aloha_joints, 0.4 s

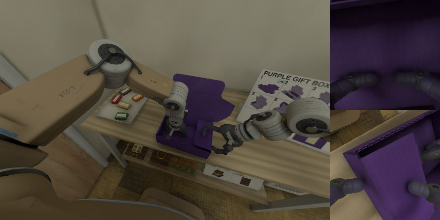R joints 90 33 -95 105 -51 3 98, 401 -70 66, 6 55 -83, 43 74 52, 53, tips 0 -34 131, 0 36 131. L joints 103 -1 -124 86 -55 3 82, 436 81 -2, 18 -1 -98, 10 99 1, 18, tips 0 19 126, 0 -16 126. Torso joints 427. Base. Head 19 45. Camera 103 25 519, 67 24 -71, 33 -94 0
[1.801, -0.024, -2.161, 1.499, -0.968, 0.045, 1.435, 0.15, 0.000, 0.019, 0.126, 0.000, -0.016, 0.126, 1.563, 0.572, -1.659, 1.824, -0.896, 0.055, 1.705, 0.42, 0.000, -0.034, 0.131, 0.000, 0.036, 0.131, 0.427, 0.000, 0.000, 0.000, 0.338, 0.786]

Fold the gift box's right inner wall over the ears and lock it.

[1.784, -0.023, -2.168, 1.494, -0.954, 0.033, 1.432, 0.22, 0.000, 0.022, 0.130, 0.000, -0.022, 0.130, 1.704, 0.289, -1.763, 1.715, -1.110, 0.025, 1.628, 0.38, 0.000, -0.033, 0.131, 0.000, 0.033, 0.131, 0.427, 0.000, 0.000, 0.000, 0.336, 0.786]
